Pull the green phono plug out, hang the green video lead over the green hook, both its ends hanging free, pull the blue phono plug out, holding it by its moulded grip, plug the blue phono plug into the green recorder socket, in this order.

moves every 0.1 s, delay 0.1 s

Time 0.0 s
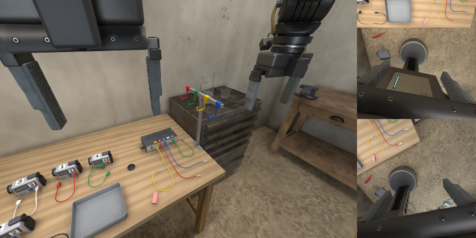C531 R561545334500600500596500529110e601483285 L478528289500600500596500529110e435469234

hold
B504500495
B513500483
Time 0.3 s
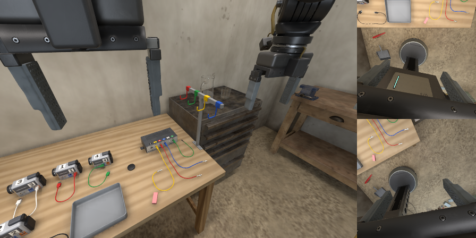C531 R561545334500600500596500529110e601483286 L478528290500600500596500529110e435469235

B525499467
R501502504 B537498452
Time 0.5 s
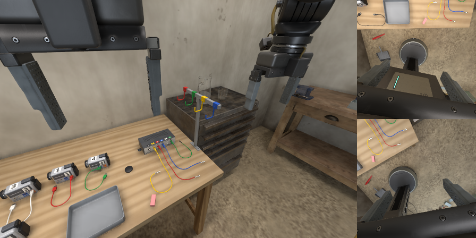C531 R561545334500600501596500529110e601483287 L478528290500600500596500529110e435469236

B546498442
B551497436
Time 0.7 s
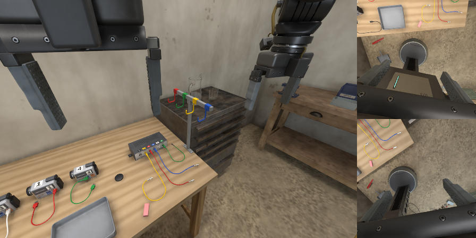C531 R561545334500600500596500529110e601483285 L478528290500600500596500529110e435469230

L502500502 B554497431
B552497433
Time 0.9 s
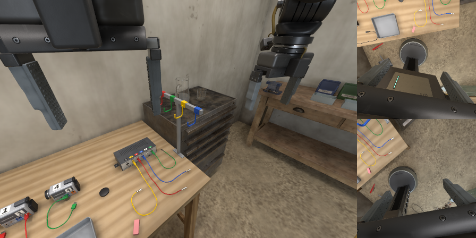C532 R561545334500600500596500529110e602483285 L478528290500600500596500529110e435469234

B547497440
B539498449
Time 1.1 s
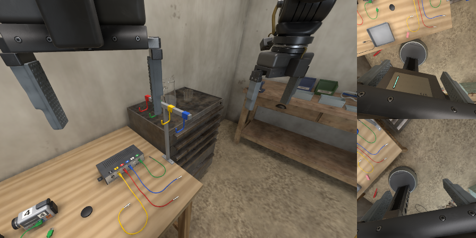C532 R561545334500600500596500529110e601483284 L479528290500600500596500529110e435469231

B528499464
L499499496 B517499479
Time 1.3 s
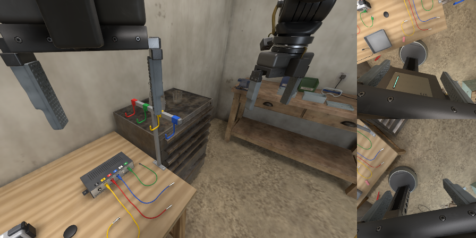C532 R561545334500600500596500529110e602483284 L479528290500600499596500529110e435469233

R499498496
L498499494
